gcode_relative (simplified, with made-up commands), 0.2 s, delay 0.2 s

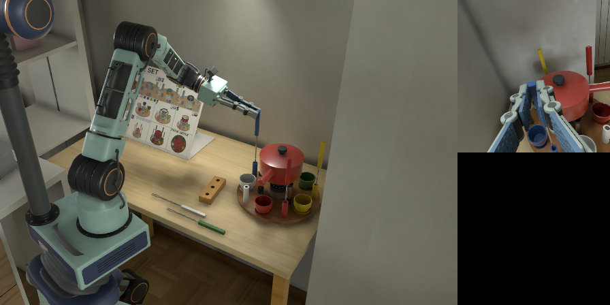R 590 -41 278, 34 -89 -31, -93 -36 0, 11. Base. Camera -423 -888 997, 61 57 -56, 69 -72 1

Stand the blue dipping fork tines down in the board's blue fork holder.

G91 G1 X0.6 Y-2.9 Z-14.6 A0.0 B0.2 C0.0 S0.0
